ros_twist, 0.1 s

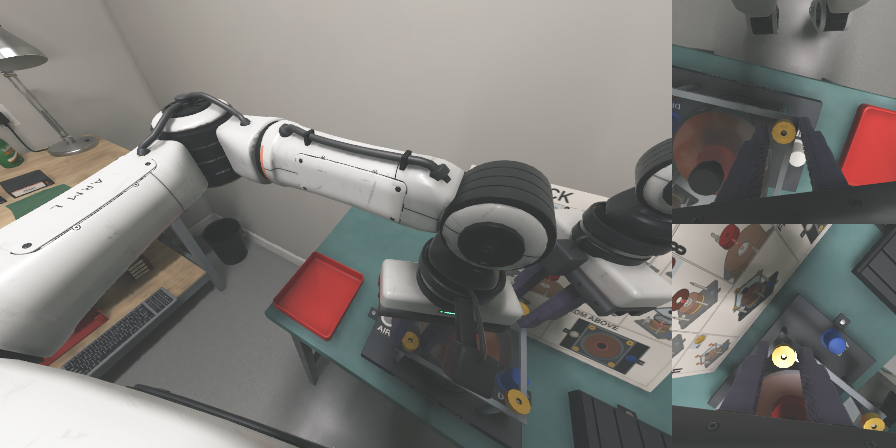R 389 -238 1000, 0 0 -100, -96 -27 0, 35. L 291 -60 998, 0 0 -100, -10 99 0, 35. Base. Head 15 45. Camera 149 20 1365, 69 18 -71, 25 -97 0

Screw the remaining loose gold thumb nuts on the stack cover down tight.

right_twist: {linear: {x: 0.000, y: 0.000, z: 0.000}, angular: {x: 0.00, y: 0.00, z: 1.89}}
right_gripper: {position: 0.035}
left_twist: {linear: {x: 0.000, y: 0.000, z: 0.000}, angular: {x: 0.00, y: 0.00, z: 2.15}}
left_gripper: {position: 0.035}
cmd_vel: {linear: {x: 0.000, y: 0.000}, angular: {z: 0.00}}
head: {pan: 0.00, tilt: 0.00}
